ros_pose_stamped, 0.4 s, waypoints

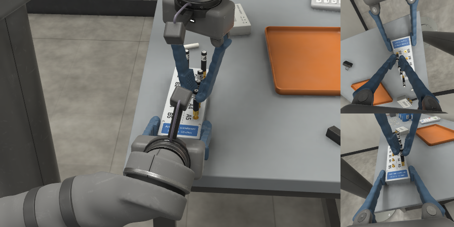R 404 -22 24, -28 86 -42, 95 31 0, 69. L 415 17 84, 0 0 -100, -100 10 0, 8. Camera 694 -627 604, -35 69 -63, 90 45 -1
right_pose: {position: {x: 0.4038, y: -0.0218, z: 0.0237}, orientation: {x: -0.495, y: -0.681, z: -0.316, w: 0.436}}
right_gripper: {position: 0.0689}
left_pose: {position: {x: 0.4146, y: 0.0172, z: 0.0841}, orientation: {x: -0.672, y: 0.740, z: 0.001, w: 0.002}}
left_gripper: {position: 0.0080}

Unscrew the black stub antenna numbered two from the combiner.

right_pose: {position: {x: 0.4038, y: -0.0219, z: 0.0237}, orientation: {x: -0.495, y: -0.683, z: -0.315, w: 0.435}}
right_gripper: {position: 0.0591}
left_pose: {position: {x: 0.4147, y: 0.0171, z: 0.0840}, orientation: {x: -0.676, y: 0.736, z: 0.001, w: 0.002}}
left_gripper: {position: 0.0230}
